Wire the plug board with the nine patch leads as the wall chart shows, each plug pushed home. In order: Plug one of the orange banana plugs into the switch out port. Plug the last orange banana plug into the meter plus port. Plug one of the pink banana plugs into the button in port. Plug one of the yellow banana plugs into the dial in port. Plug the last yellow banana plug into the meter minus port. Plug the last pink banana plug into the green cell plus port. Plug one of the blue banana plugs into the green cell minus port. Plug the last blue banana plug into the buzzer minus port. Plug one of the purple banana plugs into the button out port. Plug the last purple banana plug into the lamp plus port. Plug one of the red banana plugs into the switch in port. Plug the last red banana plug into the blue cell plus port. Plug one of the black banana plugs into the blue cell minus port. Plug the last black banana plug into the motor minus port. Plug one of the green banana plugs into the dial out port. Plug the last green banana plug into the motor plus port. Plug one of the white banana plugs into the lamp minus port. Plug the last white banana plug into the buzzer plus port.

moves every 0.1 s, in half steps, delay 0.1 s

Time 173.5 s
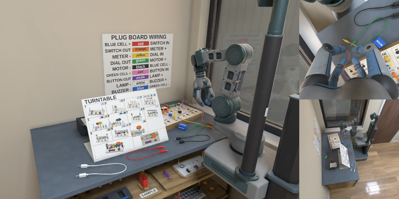C519 R587614559523596487422527557031t500475657i525500658m500525657r475500658e606533510

R519564493461412467500
R513562495456416467500
R511558496452422468500
R511554496449430471500
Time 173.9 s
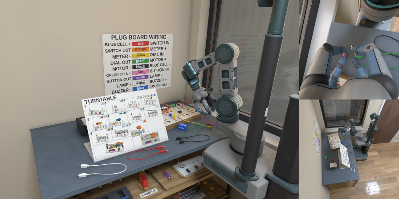C519 R593627558553583486415552491031t500475657i525500658m500525657r475500658e594534524

R509550497453440475500
R508544497466458482500
R504538499481476490500
R502522499492492496500
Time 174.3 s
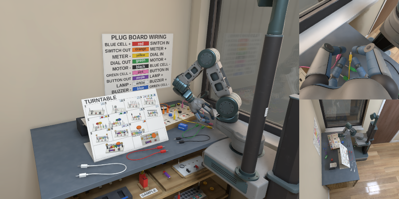C519 R596636557572568488439555443031t500475657i525500658m500525657r475500658e576542532

R500508500
hold
hold
R499516498
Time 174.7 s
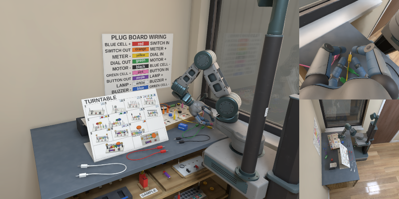C519 R596640557575565489444553437031t500475657i525500658m500525657r475500658e573544533

R499534498
R499538498
R499530498
R500516500
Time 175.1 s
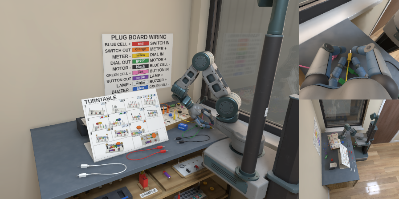C519 R596646557575565489444554437031t500475657i525500658m500525657r475500658e571546535

hold
R498502501
hold
Rt500507500i493500500m500492501r508500501
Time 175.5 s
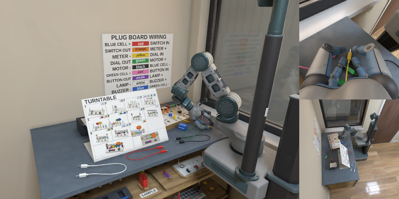C519 R596648557575565489444554437029t500475657i525500658m500524657r477500657e570546536

Rm500488497r512500497
Rm500489497
Rr508500497
Rm500493498r507501498
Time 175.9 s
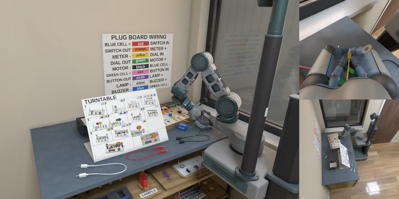C519 R596648557575566489444553437018t500482657i519500658m500519658r482500657e570547536

Rr506501498
Rm500493497
Rr507501497
Rr507501497
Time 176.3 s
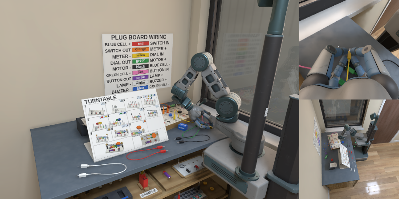C519 R596648557575566489444553437018t500482657i518500658m500519658r481500658e570547536

hold
hold
Rm500483492r517500491
Rm500482491r518500491
Rr517500491
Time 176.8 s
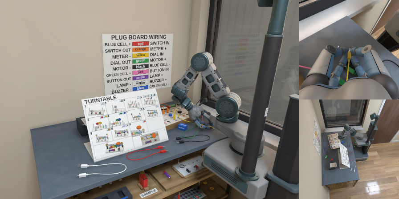C519 R596648557575566489444553437017t500482657i518500658m500518658r482500658e570546536

hold
hold
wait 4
R501478502
R497452503499500504500
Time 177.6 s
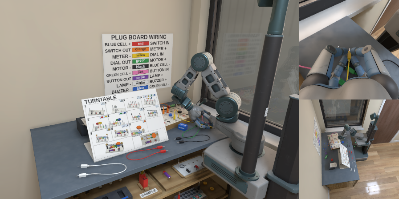C519 R596647557575566489444553437017t500482657i518500658m500518658r482500657e570547536

R490432512502512525500
R481418524506522547500
R472406535508524563500
R464398541510518569500
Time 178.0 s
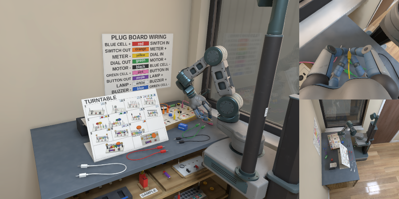C519 R592633560556581485427540444017t500482657i518500658m500518658r482500657e586538531

R453398547514504563500
R447406553520490556500
R435426562526478548500
R425448569528472543500
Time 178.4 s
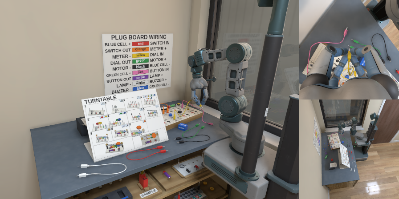C519 R581613571515599495416511447017t500482657i518500658m500518658r482500657e609533518

R417474577528472541500
R415492582523476541500
R413504582519480540500
R413516582513482542500
